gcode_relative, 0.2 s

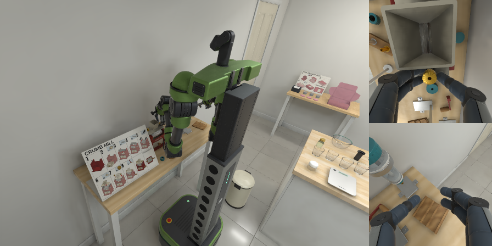R 371 -469 197, 49 -41 -77, -64 -77 -1, 36, tips 0 -27 145, 12 26 146, -12 26 146. L 456 0 171, 0 0 -100, 99 -16 0, 20, tips 0 19 144, 12 -17 146, -12 -19 146. Base. Camera -428 885 981, 50 -68 -53, -76 -64 11

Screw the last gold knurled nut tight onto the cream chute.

T1 G91 G1 X0.0 Y0.0 Z0.0 A0.0 B0.0 C0.0 S35.8
T2 G91 G1 X-1.0 Y0.4 Z-0.6 A0.0 B0.0 C14.0 S21.2
